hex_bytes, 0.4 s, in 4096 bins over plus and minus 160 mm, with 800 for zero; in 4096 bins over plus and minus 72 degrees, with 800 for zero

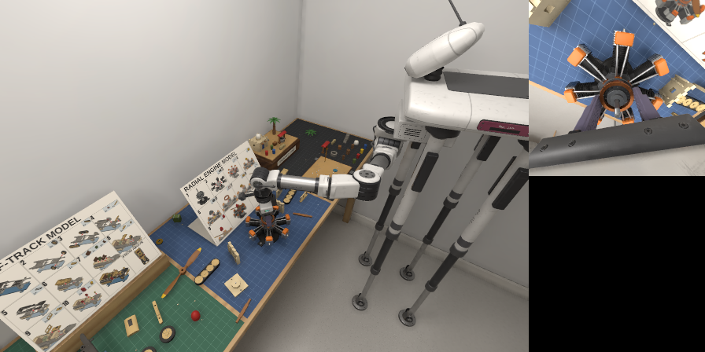R -16 845 722, 9 100 2, -17 -1 99, 55. Base. Camera 965, -2 65 76, 100 3 0

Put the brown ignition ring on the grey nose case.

7FA8018538048698018C5800800800
